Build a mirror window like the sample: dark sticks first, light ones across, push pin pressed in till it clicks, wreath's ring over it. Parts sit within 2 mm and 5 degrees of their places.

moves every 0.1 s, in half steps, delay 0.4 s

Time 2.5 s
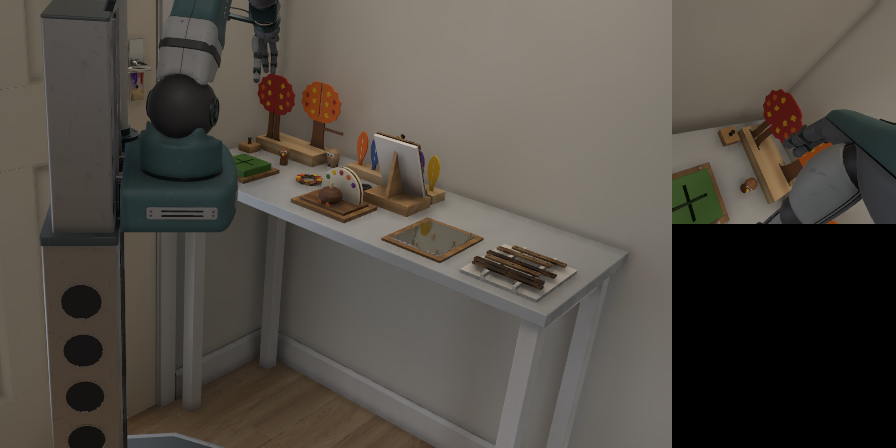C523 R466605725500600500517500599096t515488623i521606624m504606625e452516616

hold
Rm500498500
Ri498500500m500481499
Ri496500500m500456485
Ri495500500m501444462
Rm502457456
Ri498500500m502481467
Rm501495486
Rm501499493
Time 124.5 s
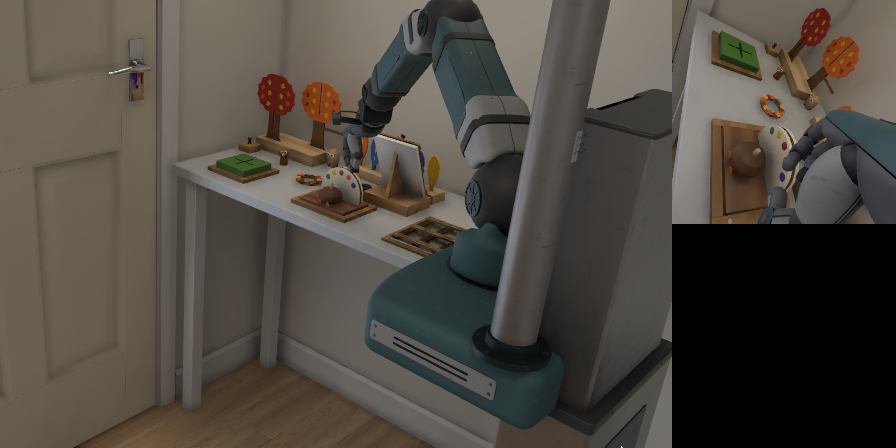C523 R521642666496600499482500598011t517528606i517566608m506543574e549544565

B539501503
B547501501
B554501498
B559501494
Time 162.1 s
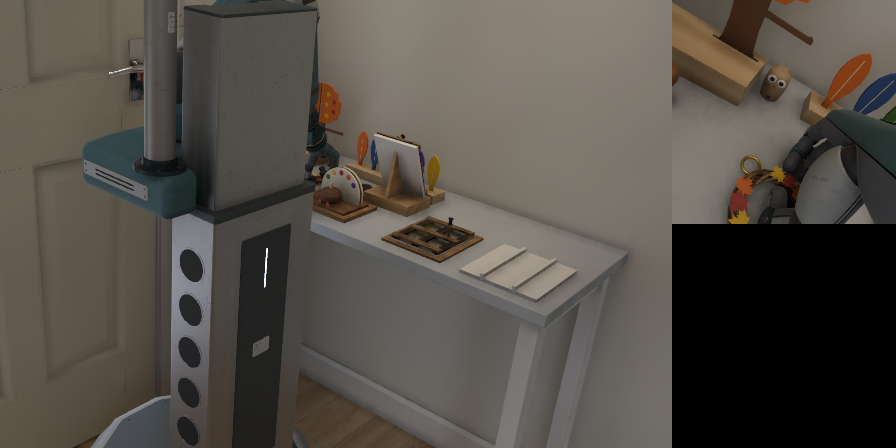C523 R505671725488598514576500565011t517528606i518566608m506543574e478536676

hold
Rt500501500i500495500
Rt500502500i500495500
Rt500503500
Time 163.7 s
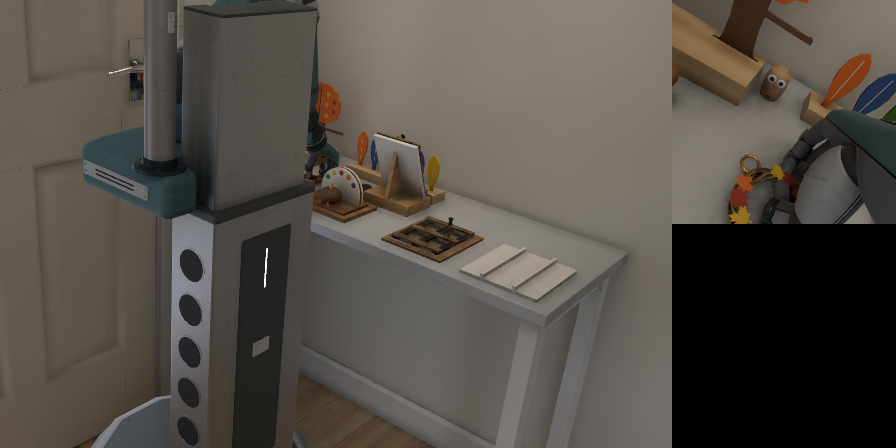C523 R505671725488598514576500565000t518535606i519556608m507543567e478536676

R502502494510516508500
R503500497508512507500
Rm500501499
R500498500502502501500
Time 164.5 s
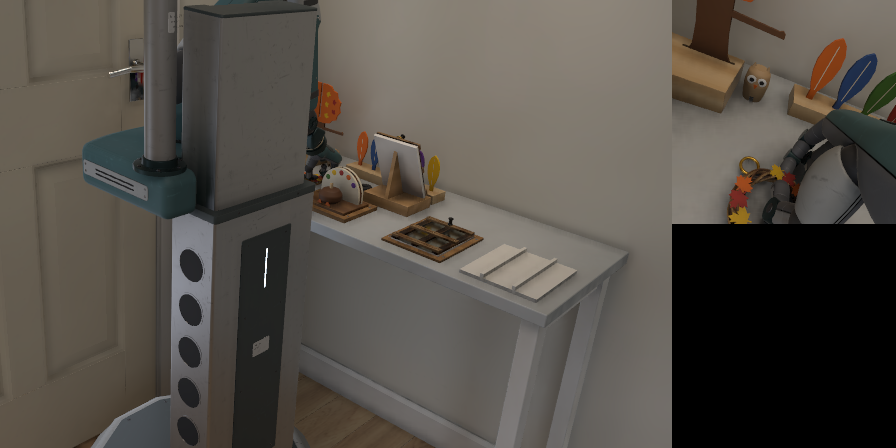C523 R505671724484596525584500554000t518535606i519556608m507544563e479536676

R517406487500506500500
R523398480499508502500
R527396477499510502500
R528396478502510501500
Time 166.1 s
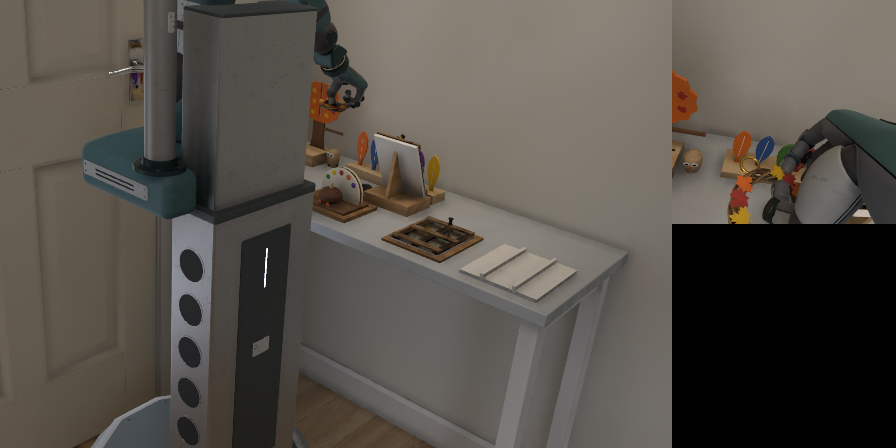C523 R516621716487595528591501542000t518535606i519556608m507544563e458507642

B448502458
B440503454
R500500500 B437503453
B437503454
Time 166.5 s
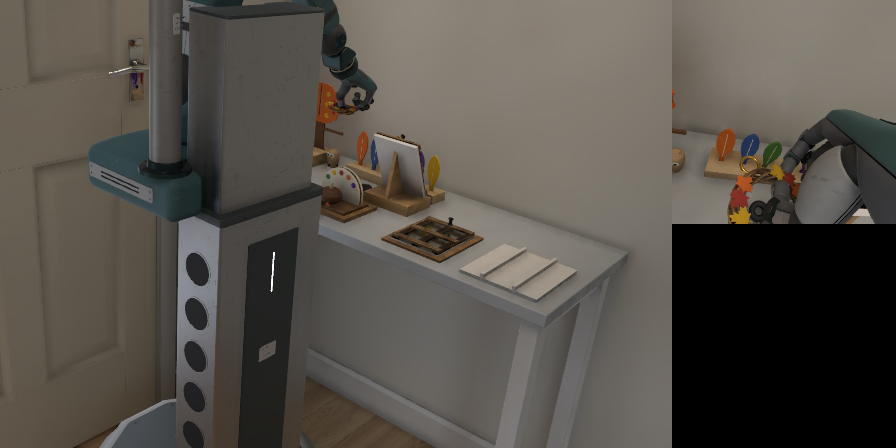C523 R528621706488595528593500538000t518535606i519556608m507544563e467507635

B442503457
B449502463
B460502472
B474501482
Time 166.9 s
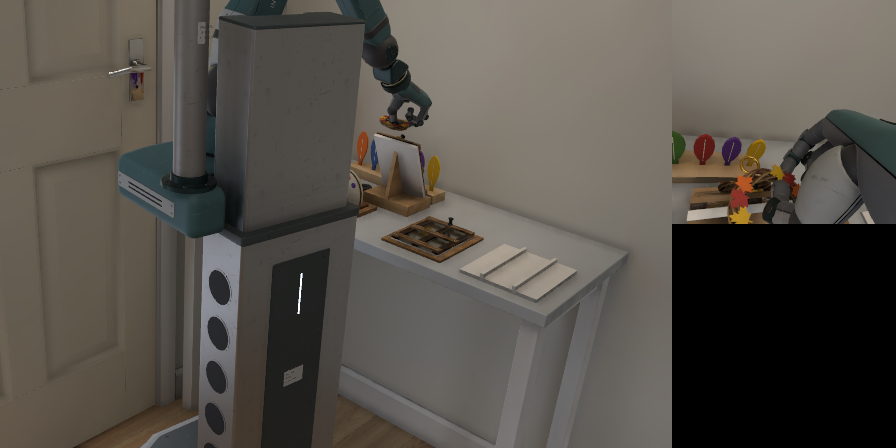C523 R562621675492595530597501524000t518535606i519556608m507544563e488507616

R497500503 B488501492
hold
hold
hold
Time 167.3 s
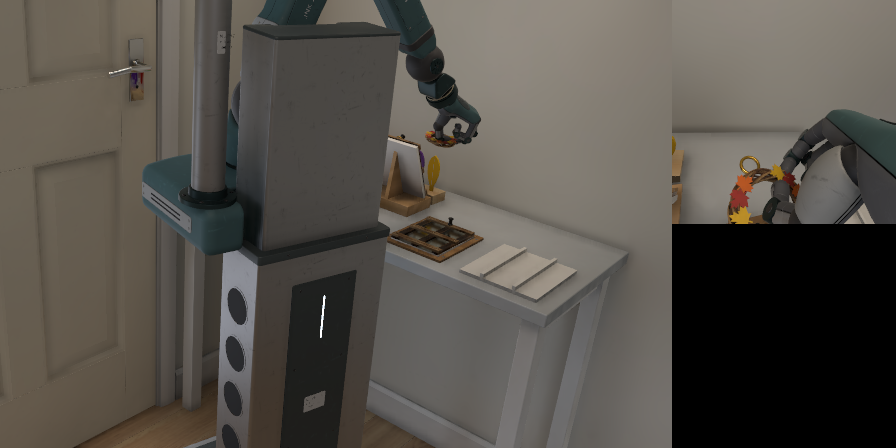C523 R577621657494595531599501517000t518535606i519556608m507544563e501507601

hold
hold
hold
R505518497 B500500500
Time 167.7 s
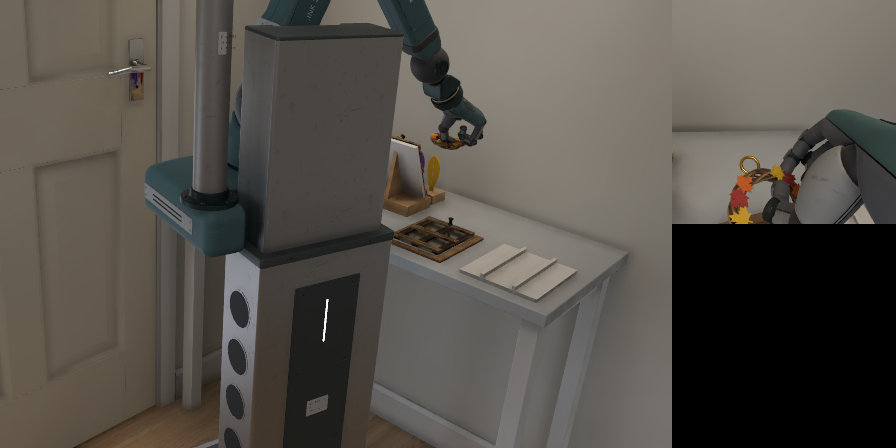C523 R577621657494595531599500517000t518535606i519556608m507544563e502507601

R512540496499500497500
R517564493499500496500
R518580489497500495500
R516592482497498495500
R515596480496498494500
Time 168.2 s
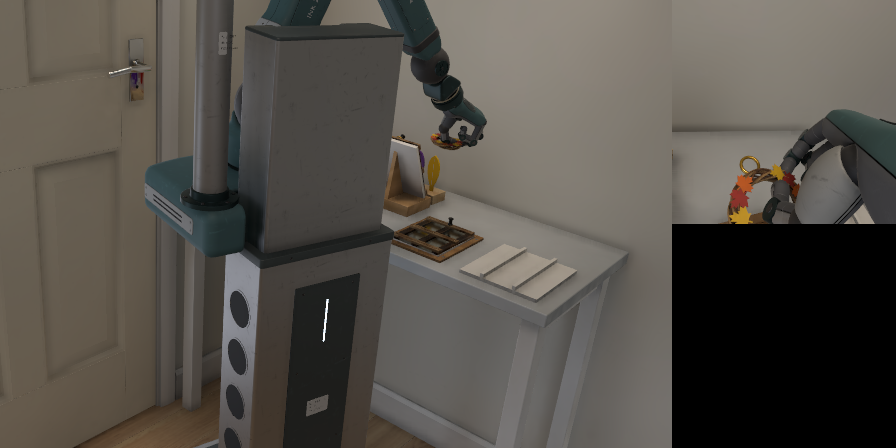C523 R578623657495595530599500517000t518535606i519556608m507544563e505509602

R510594476498500493500t501504499i500494497m500501500
R504588476498500493500
R499570477
R499550483497500497500
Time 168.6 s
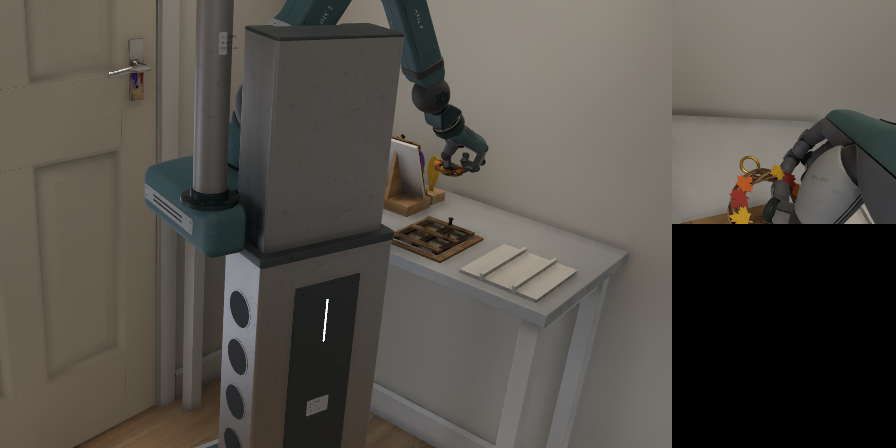C523 R582640654498596529598497517000t518535606i519556608m507544563e519517609

R499526489
hold
hold
hold
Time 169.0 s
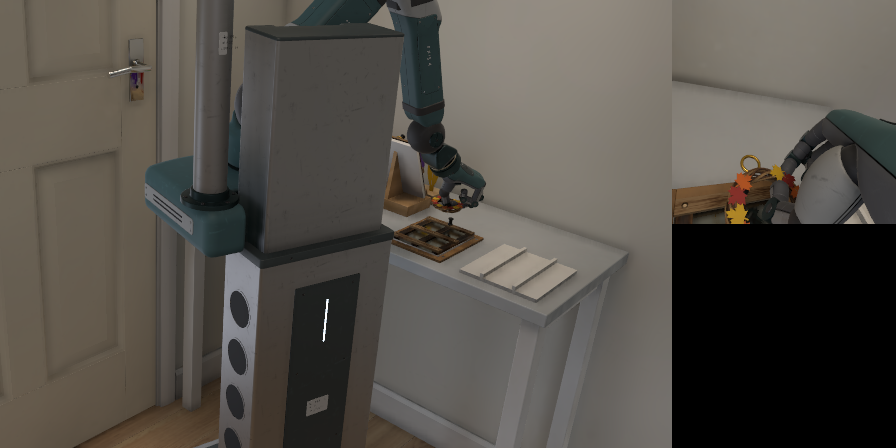C523 R582657650501596527598494518001t518534607i519555608m507545563e530526614

hold
R499512502498496499500
R499524502494494498500
R499528502
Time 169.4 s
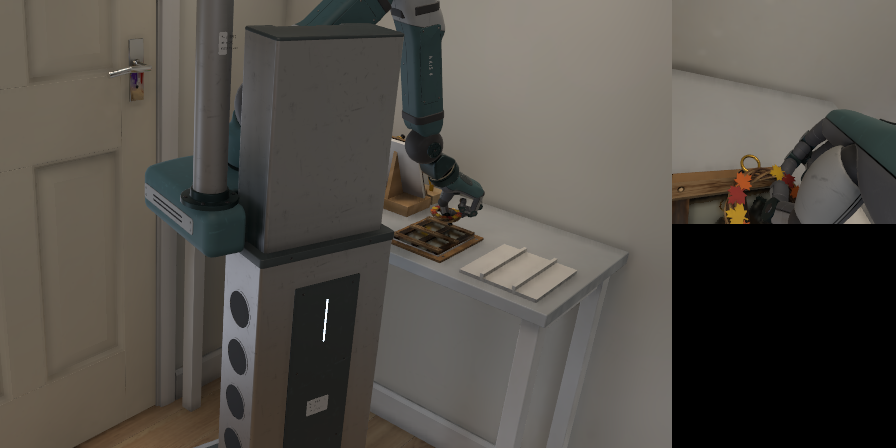C523 R582659649501596527598494518001t518534607i519555608m507545563e531527614

R500522500
R498514499
hold
R500500500
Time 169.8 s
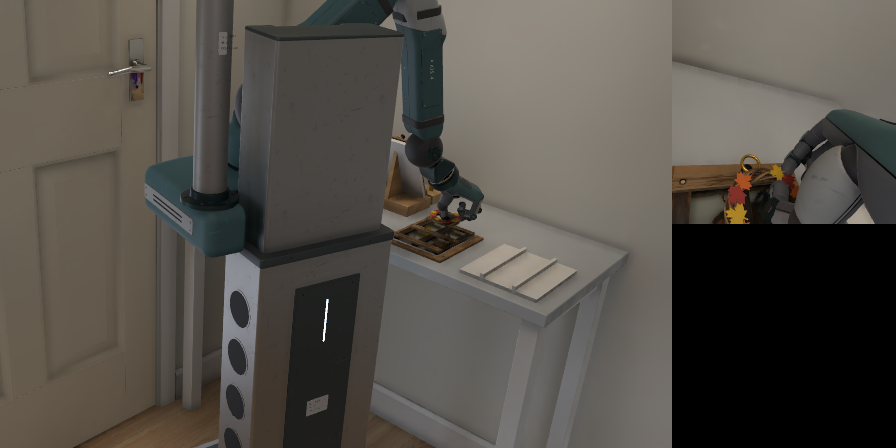C523 R582663649501597524598493521001t518534607i519555608m507545563e533530615

hold
R500500500
R500508500
R499516502
R497514501506506500500
R496508499510510501500
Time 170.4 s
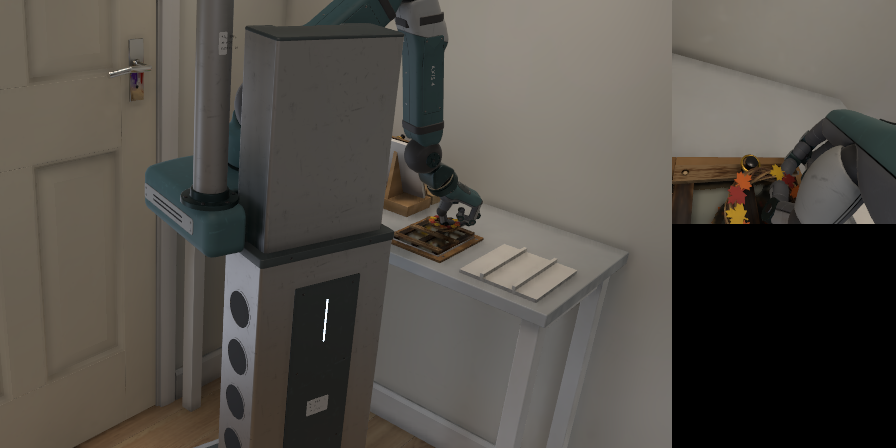C523 R582664649501597524598493521001t518534607i519555608m507545563e534531616

R496502499514514502500
R494502498516516503500
R494502498516514503500
R494500498512512502500
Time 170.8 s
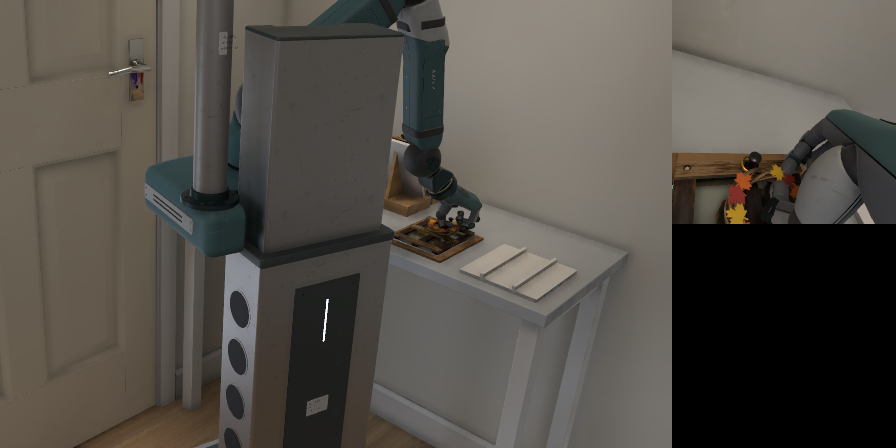C523 R582667649502596528598493517001t518534607i519555608m507545563e536533617

R498500499508506501500
hold
R500500500
R500500500500500500500
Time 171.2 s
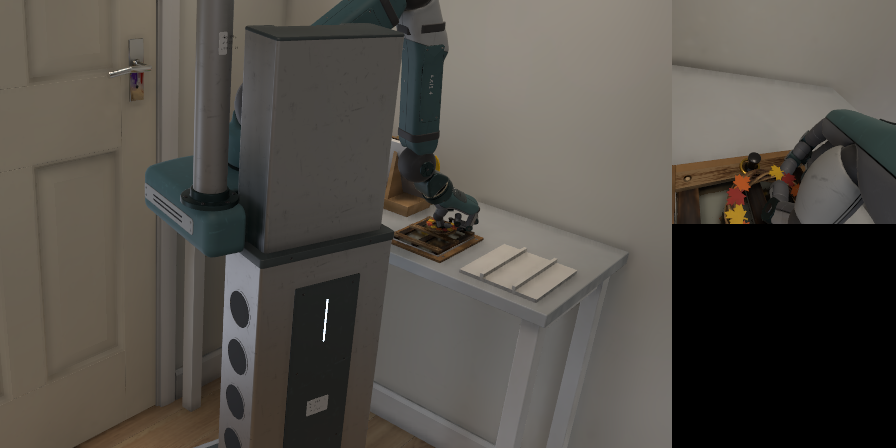C523 R581667649503593536600494508001t518534607i519555608m507545563e537534617

hold
hold
Rt500502499i501497498
Rt499500500i500499500
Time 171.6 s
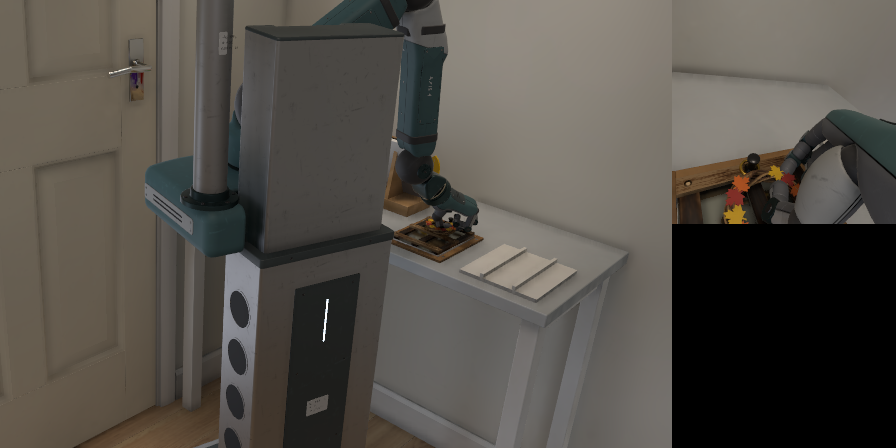C523 R581667649504592538600493505001t518534607i519555608m507545563e537535617

Rt500498500i500502500
Rt500495501i499505500
Rt500493500i499509499m500499503
Rm500499507
Rt500500499m500498507
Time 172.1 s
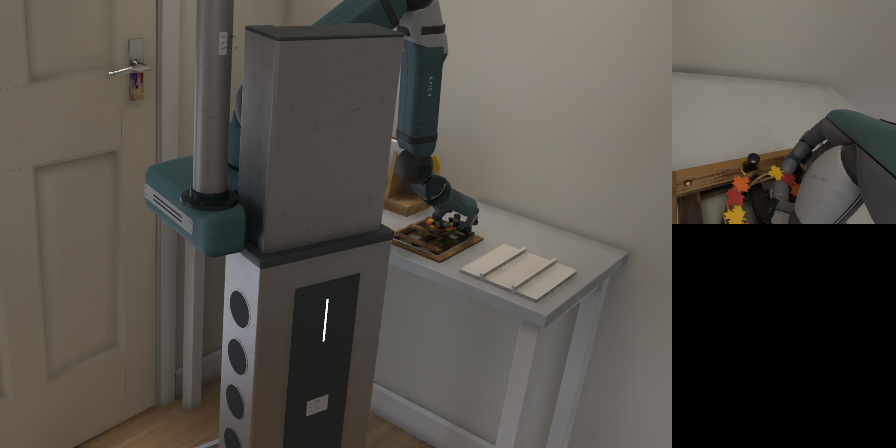C523 R581667649504592538600493505002t518534607i519556609m507545563e537535617

Ri500501500m500499507
Rm500500505
hold
hold
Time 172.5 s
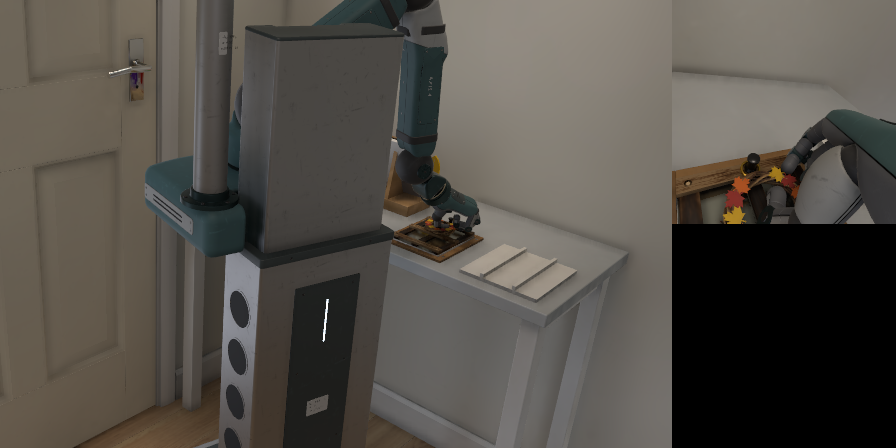C523 R581667649504592538600493505011t518527607i518564608m507544568e537535617

hold
R500490500
R498476499
R494462494496498501500
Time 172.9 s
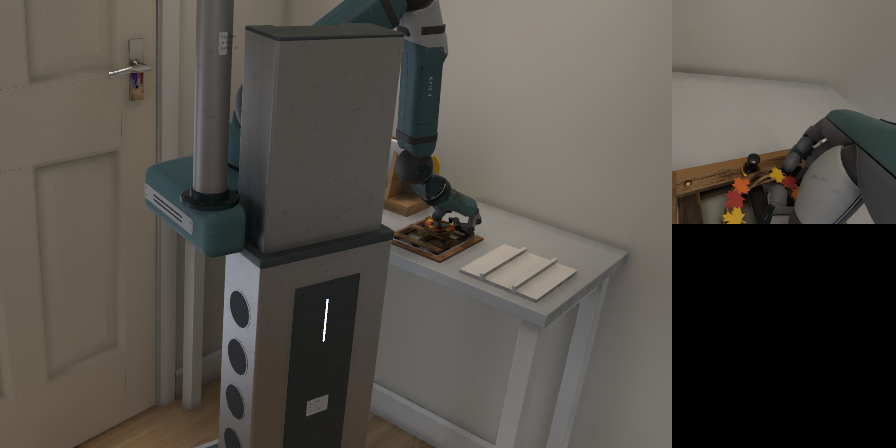C523 R581667649504592538600493505009t518530606i518564608m507544574e537535617

R483456482489492503500
R478458472482488504500
R473466466477484505500
R474474470479484506500
R478482476484488505500
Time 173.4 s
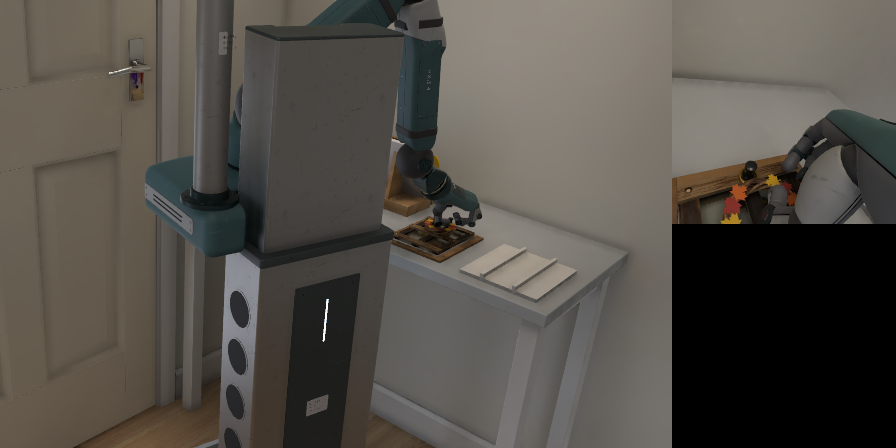C523 R580662648503593536600494507009t518530606i518564608m507544574e532528614

R486488485491492503500
hold
hold
hold
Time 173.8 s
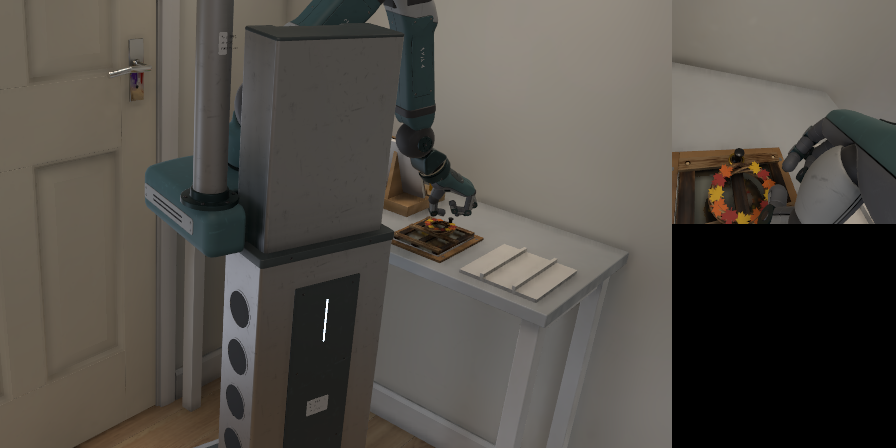C523 R575655642497597523598499517009t518530606i518564608m507544574e525520609

hold
R493480496500500500500t499494500i499506500
R484458491t499489501i499510500
R474436483
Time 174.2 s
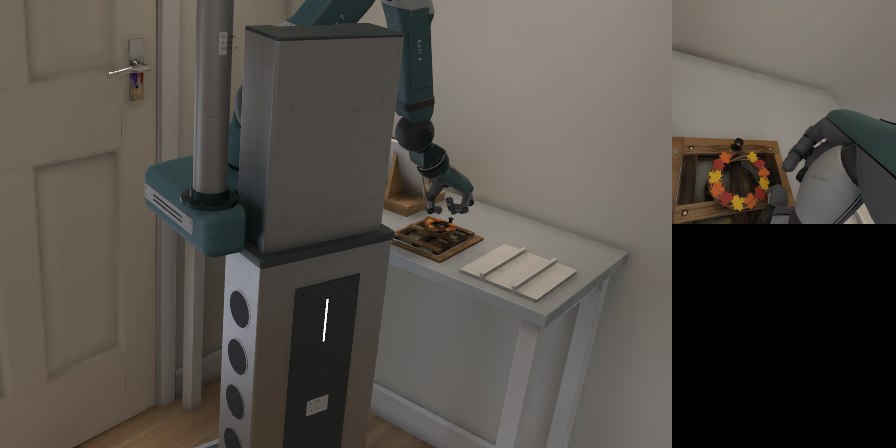C523 R573654640496598520598500520009t518530606i518564608m507544574e524519608

R470426482t499494500
R471432484
R477446488
R487470494
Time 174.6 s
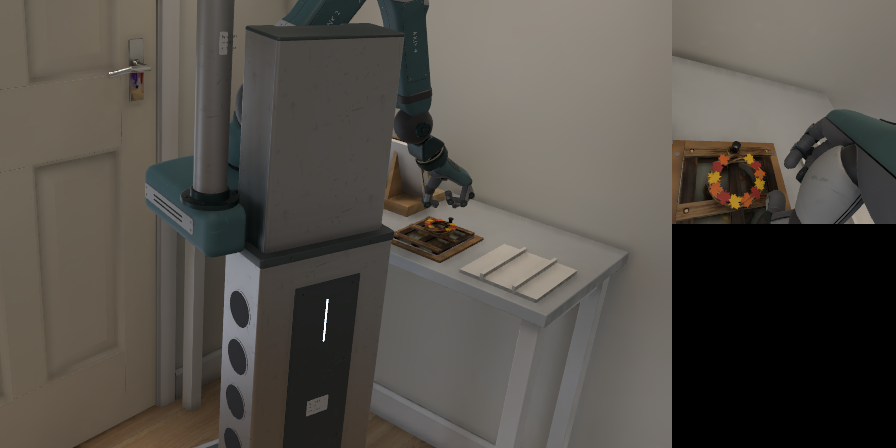C523 R571647638496598520598500520022t517521607i517573608m507544574e516514605

hold
hold
hold
hold
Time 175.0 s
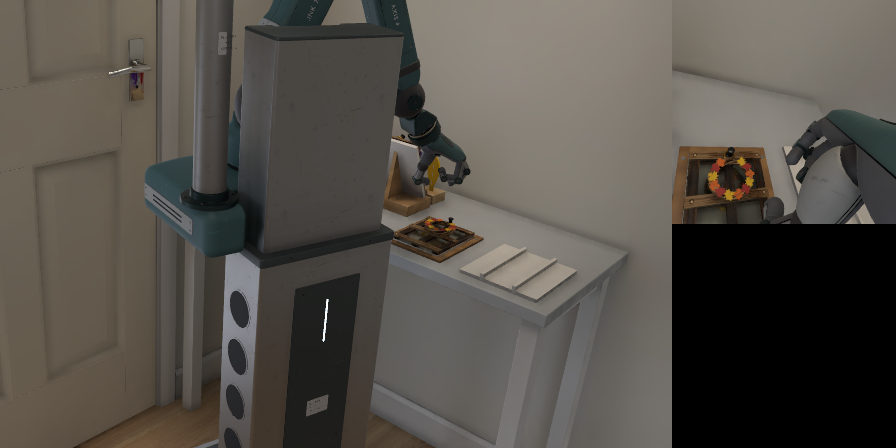C523 R566635636496598520598500519025t516519606i517574608m507544574e502507598

hold
hold
hold
hold
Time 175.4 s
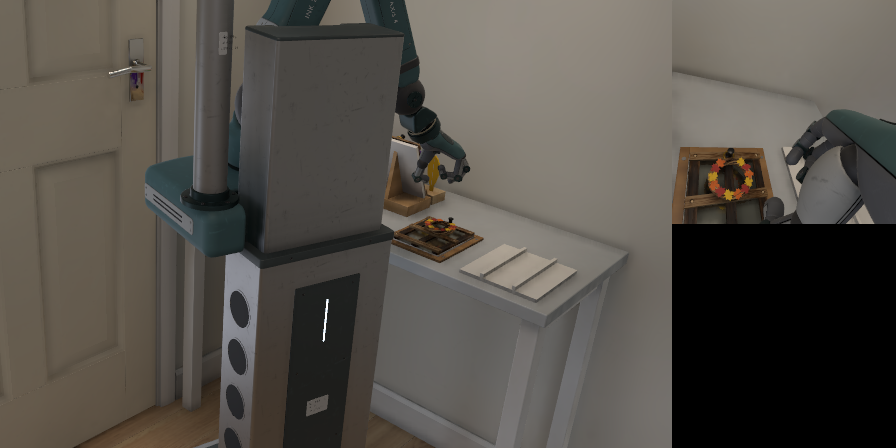C523 R566635636496598520598500519025t516519606i517574608m507544574e502507598

hold
hold
hold
hold
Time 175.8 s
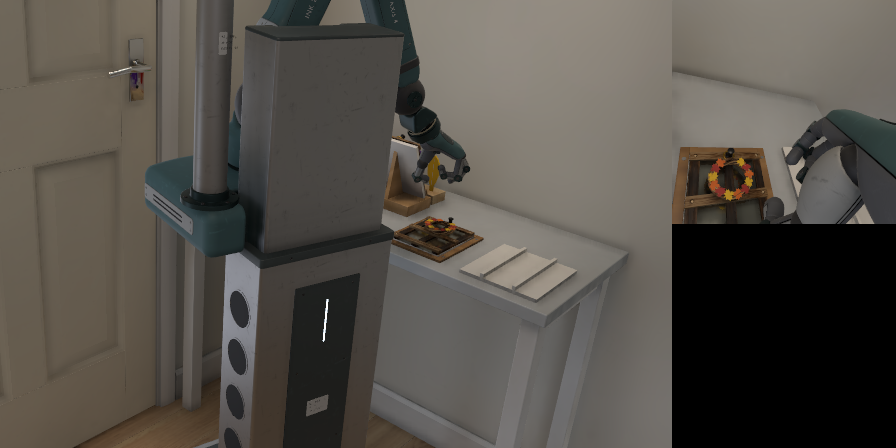C523 R566635636496598520598500519025t516519606i517574608m507544574e502507598

hold
hold
hold
hold
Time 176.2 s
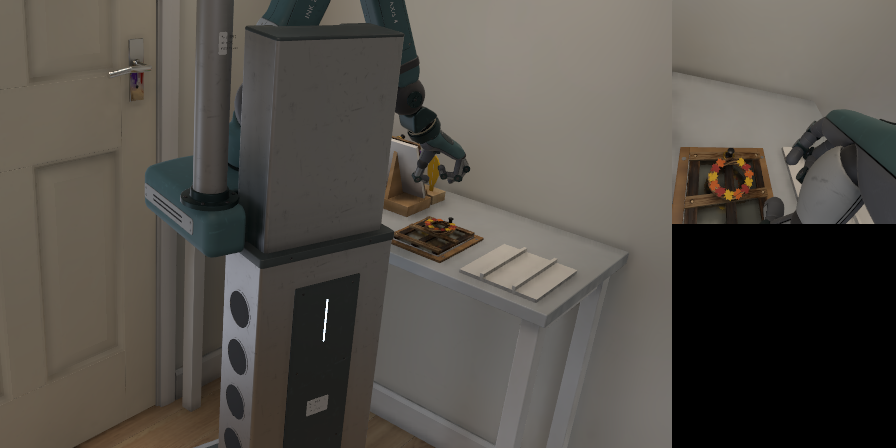C523 R566635636496598520598500519025t516519606i517574608m507544574e502507598

done
